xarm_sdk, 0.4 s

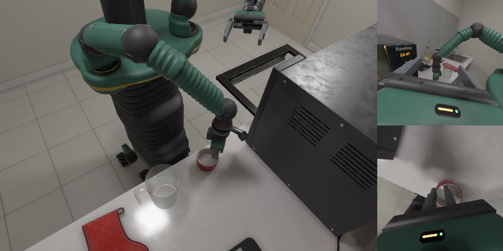R 535 -24 62, 0 0 -100, 58 -82 0, 23. L 380 206 397, 51 -86 -7, -86 -50 -13, 110. Camera 823 -428 871, -45 40 -80, 64 76 2
right.set_servo_cartesian([534.9, -23.5, 61.8, -179.9, 0.2, 35.4])
right.set_gripper_position(179)
left.set_servo_cartesian([379.6, 205.8, 397.1, -118.2, -81.5, -121.2])
left.set_gripper_position(850)

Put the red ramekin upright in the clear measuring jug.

right.set_servo_cartesian([524.2, -50.6, 62.8, -179.8, 0.2, 35.4])
left.set_servo_cartesian([378.3, 205.6, 397.5, -117.7, -81.4, -121.7])
